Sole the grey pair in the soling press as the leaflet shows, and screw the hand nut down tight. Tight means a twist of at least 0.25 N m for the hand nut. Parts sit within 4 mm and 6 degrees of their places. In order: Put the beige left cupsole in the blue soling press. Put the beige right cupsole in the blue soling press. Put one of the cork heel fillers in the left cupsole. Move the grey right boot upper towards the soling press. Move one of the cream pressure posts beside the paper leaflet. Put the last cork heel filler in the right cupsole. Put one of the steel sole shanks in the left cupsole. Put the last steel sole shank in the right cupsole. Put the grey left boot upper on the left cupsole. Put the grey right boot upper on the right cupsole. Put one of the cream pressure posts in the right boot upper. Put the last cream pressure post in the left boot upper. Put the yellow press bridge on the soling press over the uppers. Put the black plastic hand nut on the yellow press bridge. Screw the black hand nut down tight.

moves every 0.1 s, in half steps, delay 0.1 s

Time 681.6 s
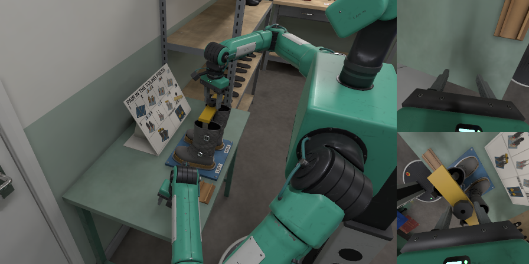C539 R521653486500600500425500566054e589605548 L483710399475595519591530471067e507668297

R503498498500396500500
R502498499500396500500e496494498
R502498499499396498500
R500498497499396498500
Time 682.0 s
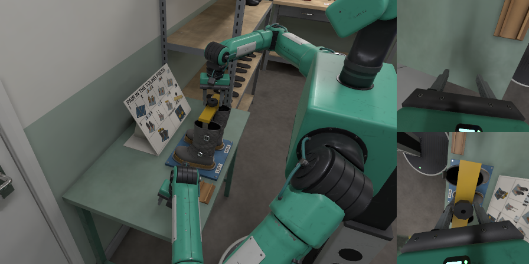C539 R521653486499600500400499493054e590604548 L483710399475595519591530471067e507668297

R500498497500398500500
R502498499500396500500
R503498498500396500500e501498502
R502498499500404500500
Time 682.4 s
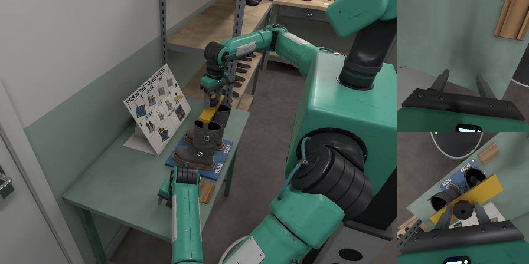C539 R521653485500600499435499424054e589604548 L483710399475595519591530471067e507668297

R502498499500440500500
R502500499500480500500
hold
hold
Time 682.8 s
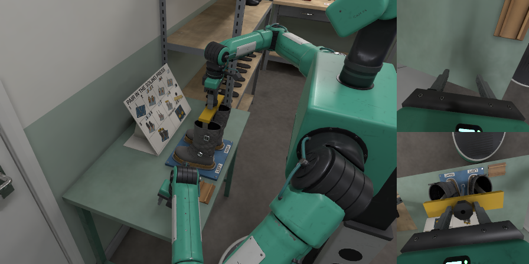C539 R521653485499600499466499406054e590604548 L483710399475595519591530471067e507668297

R502498499500500500460
R502498499500500500460
R502498499500500500460
R502498499500500500490
R502498499500508500490
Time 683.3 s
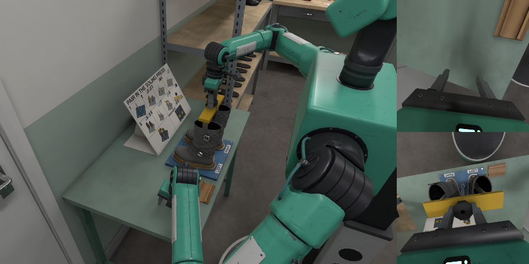C539 R521653485499600499466499406042e590604548 L483710399475595519591530471067e507668297

R502498499500544500490
R502498499500582500500e497494500
R502498499500600500500
R502498499500604500500
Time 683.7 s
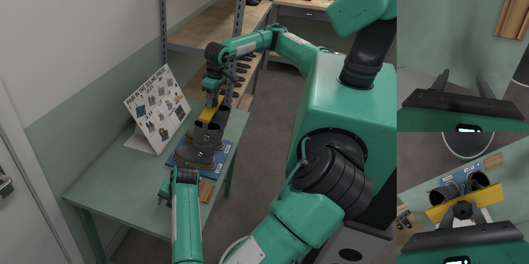C539 R521653485499600499438499421042e590604548 L483710399475595519591530471067e507668297

R503498500500604500500
R503498500502606499500
R503498500502604499500
R504498499502604499500e498496501
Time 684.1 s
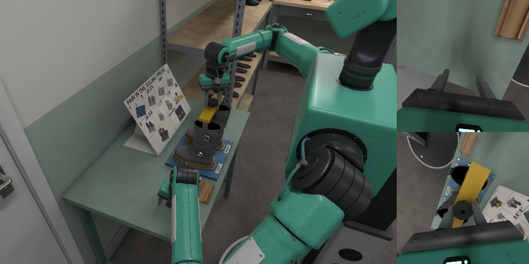C539 R521653485499600499401499488042e590604548 L483710399475595519591530471067e507668297

R504498499502604499500
R504498499502604499500
R504498499502604499500
R504498499500604500500
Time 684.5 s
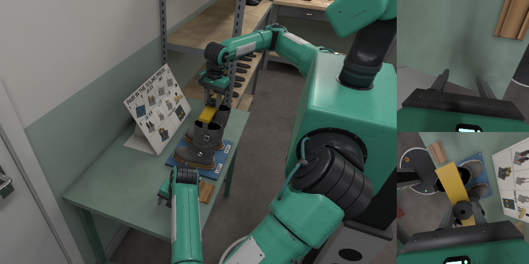C539 R521653485499600499421500562042e590604548 L483710399475595519591530471067e507668297

R504498499500604500500e496496498
R504498499500604500500
R504498499500604500500
R504498499500604500500
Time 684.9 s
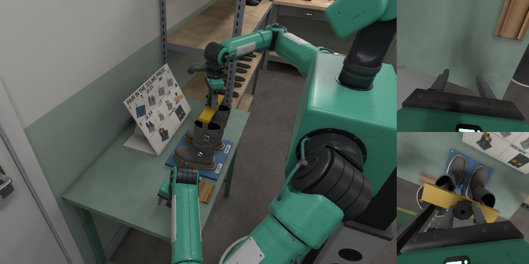C539 R521653485499600499489501599042e590604548 L483710399475595519591530471067e507668297

R504498499500604500500
R503498498500604500500e497498500
R505498496500604500500
R505498496500604500500
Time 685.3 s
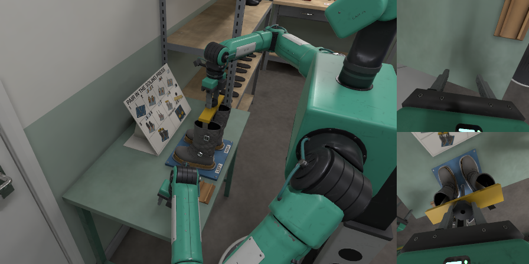C539 R521653485499600499562501578042e590605548 L483710399475595519591530471067e507668297

R505498496500604500500
R503498498500604500500e497498500
R503498498500602500500
R503498498500596500500
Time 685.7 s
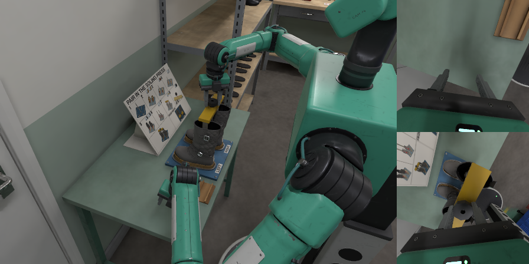C539 R521653486499600499599501511042e590605548 L483710399475595519591530471067e507668297

R503498498500562500500
hold
hold
hold
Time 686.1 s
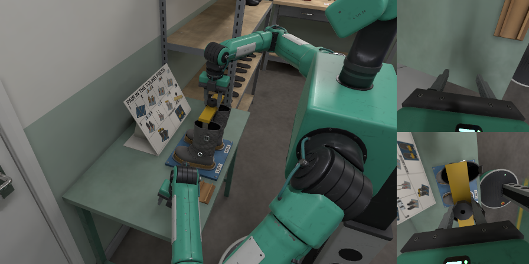C539 R521653486499600499594500466042e590605548 L483710399475595519591530471067e507668297

R503498498500500500512
hold
hold
hold
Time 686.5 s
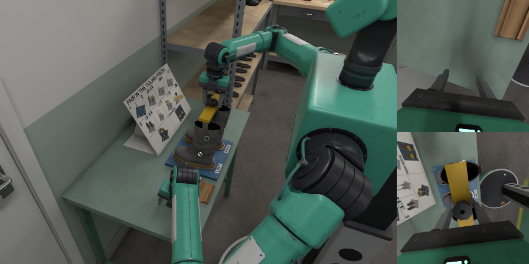C539 R521653485499600499594500465054e590605548 L483710399475595519591530471067e507668297

R500498497500476500500
R500498497500434500500
R502498499500406500500
R502498499500398500500e497494500
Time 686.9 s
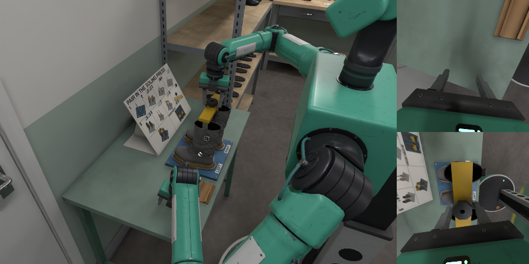C539 R521653485500600499599500488054e590606548 L483710399475595519591530471067e507668297

R502498499500396500500
R502498499500396500500
R503498498500396500500
R503498498500396500500
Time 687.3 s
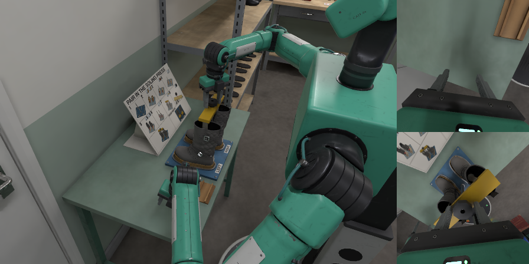C539 R521653485500600499579501561054e590605548 L483710399475595519591530471067e507668297

R502498499500396500500e497494500
R502498499500398500500
R502498499500396500500
R502500499500396500500
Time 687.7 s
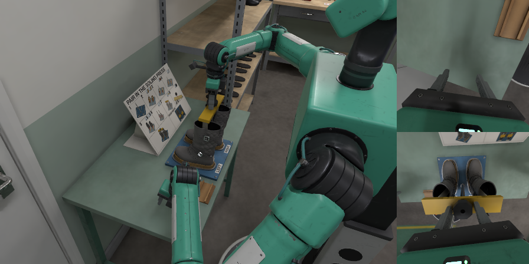C539 R521653485500600499513501599054e589604548 L483710399475595519591530471067e507668297

R502498499498396501500
R502498499500396500500e501498502
R502498499500396500500
R500498497500396500500
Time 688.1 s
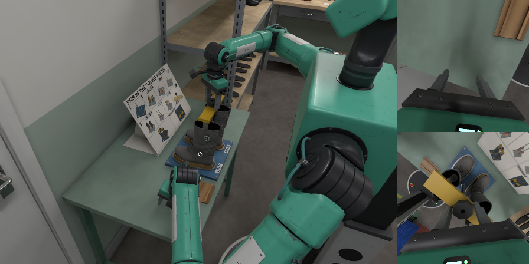C539 R521653485500600499439500579054e590605548 L483710399475595519591530471067e507668297

R502498499500396500500
R502498499500396500500e497494500
R502498499500398500500
R502498499500396500500
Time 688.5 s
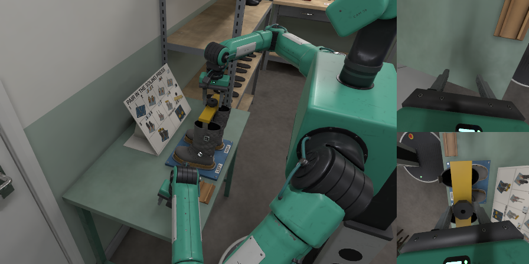C539 R521653485499600499401500513054e590604548 L483710399475595519591530471067e507668297

R503498498500396500500
R503498498500396500500
R502498499500396500500e496496498
R502498499500398500500
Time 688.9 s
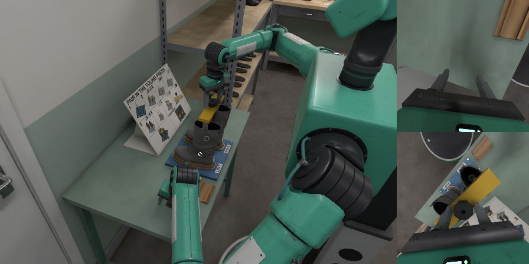C539 R521653485499600499421499439054e590604548 L483710399475595519591530471067e507668297

R502498499500420500500
R502500499500460500500
hold
hold
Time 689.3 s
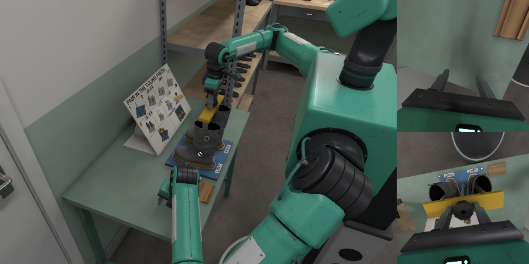C539 R521653485499600499466499406054e590604548 L483710399475595519591530471067e507668297

hold
R503498498502500499460
R503498498502500499460
R500498497500500500460
R502498499500500500490
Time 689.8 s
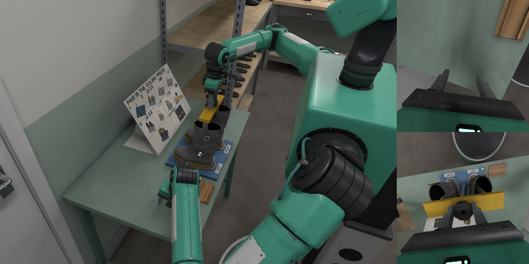C539 R521653485500600500466499406042e590604548 L483710399475595519591530471067e507668297

R502498499500524500490
R502498499500564500490
R502498499500590500500e496500498
R502498499500598500500
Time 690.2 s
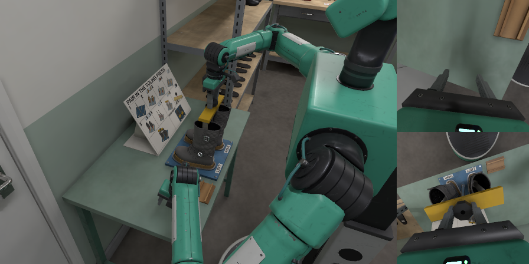C539 R521653485500600499446499416042e590604548 L483710399475595519591530471067e507668297

R502498499501600502500
R503498500501602502500e500500500
R503498500501600502500
R503498500501600502500
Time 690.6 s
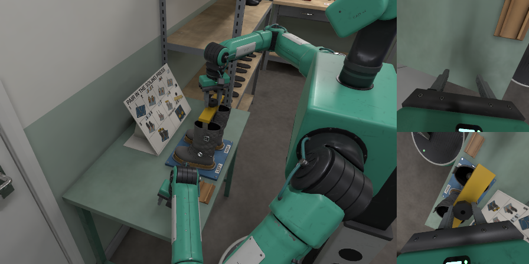C539 R521653485500600499403500475042e589604548 L483710399475595519591530471067e507668297

R503498500501600502500e496498498
R503498500500600500500
R503498500502600499500
R506498501502600499500
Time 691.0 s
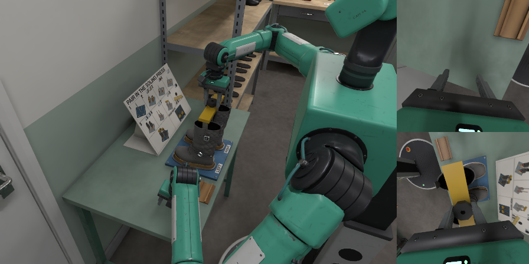C539 R521653485500600499413500549042e589604548 L483710399475595519591530471067e507668297

R506498501502600499500
R506498501502600499500e497494500
R504498499502602499500
R506498498502602499500
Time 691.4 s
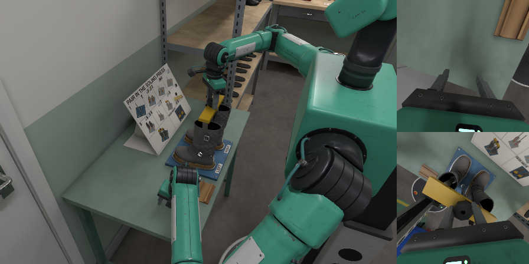C539 R521653485499600499469501595042e590605548 L483710399475595519591530471067e507668297

R506498498502600499500
R506498498502600499500
R506498498502594499500
R506498498502582499500e497498500
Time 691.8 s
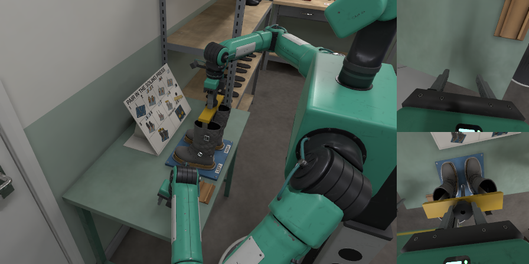C539 R521653486499600499543502590042e590605548 L483710399475595519591530471067e507668297

R505498496502568499500
R505498496500556500500
R505498496500546500500
R505498496500538500500
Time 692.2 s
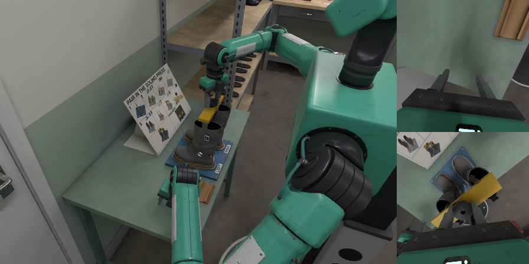C539 R521653486499600499581501559042e590605548 L483710399475595519591530471067e507668297

R505498496499528498500
R505498496499518498500
hold
hold
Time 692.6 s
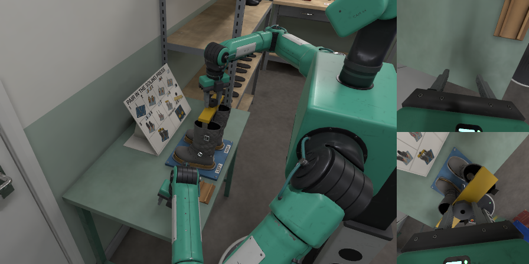C539 R521653485499600499590501544043e590606548 L483710399475595519591530471067e507668297

R503498498500504500523
hold
hold
hold
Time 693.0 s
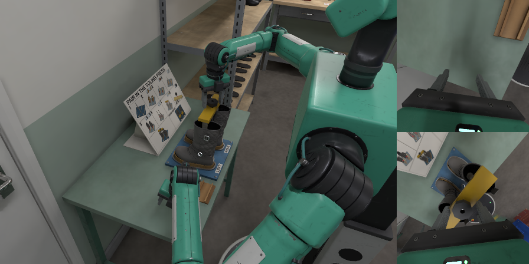C539 R521653485499600499590501543066e590606548 L483710399475595519591530471067e507668297

R502496499
R502484499
R503470500501502502500
R507454510505500504500
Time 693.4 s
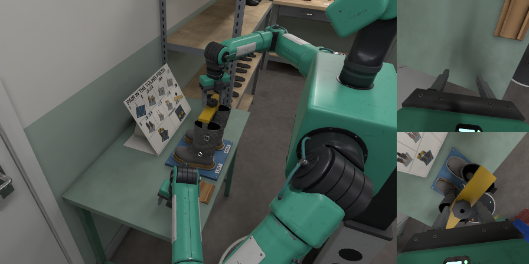C539 R521652485499600499591501542066e590605548 L483710399475595519591530471067e507668297

R517446522509500508500
R535454546511500512500
R550468570514500515500e599476518
R560486580514500515500
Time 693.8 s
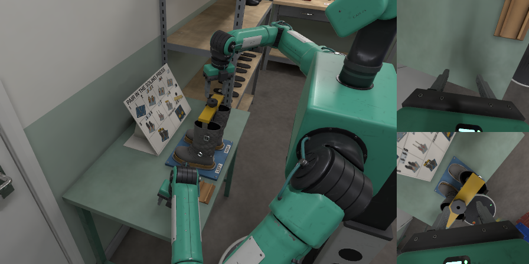C539 R525642491494600504591504542066e597601550 L483710399475595519591530471067e507668297

R562498581514500515500
R558502576515500514500
R554502572514500512500
R542502556510500510500
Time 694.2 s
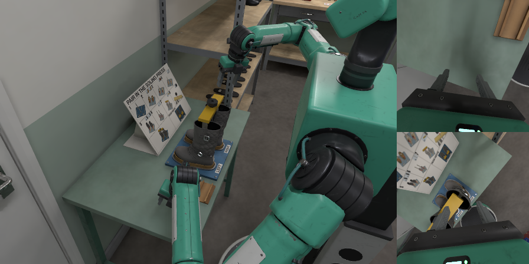C539 R538641509483597515590510542066e624599551 L483710399475595519591530471067e507668297

R532500539508500507500
R516500518
R505498504
hold
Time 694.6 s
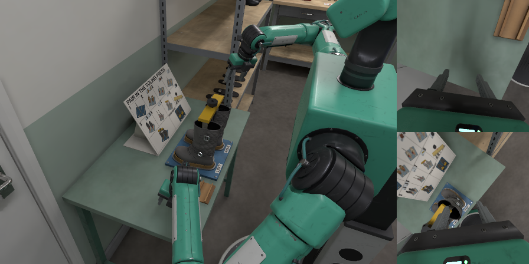C539 R545642518477595520589512543066e640598548 L483710399475595519591530471067e507668297

R500498497
hold
hold
hold
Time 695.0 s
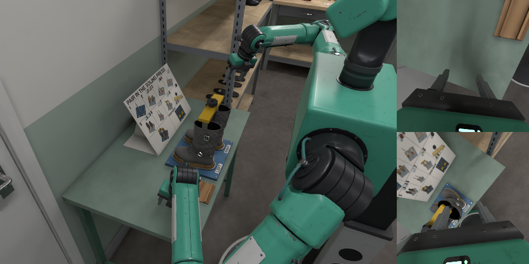C539 R545642518478595521589512543066e640598548 L483710399475595519591530471067e507668297

hold
hold
hold
hold
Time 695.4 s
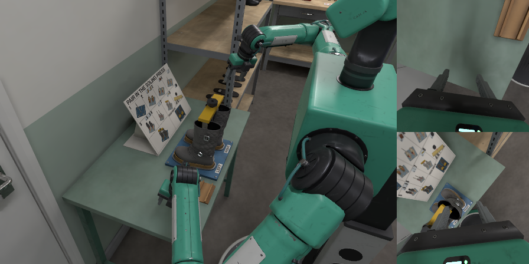C539 R545642518478595521589512543066e640598548 L483710399475595519591530471067e507668297

hold
hold
hold
hold
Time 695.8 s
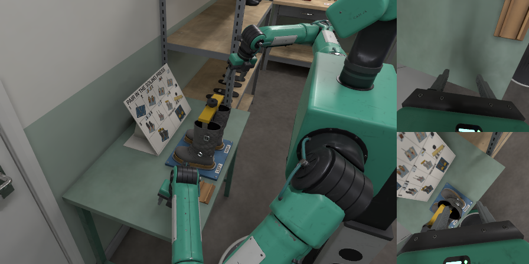C539 R545642518478595521589512543066e640598548 L483710399475595519591530471067e507668297

done
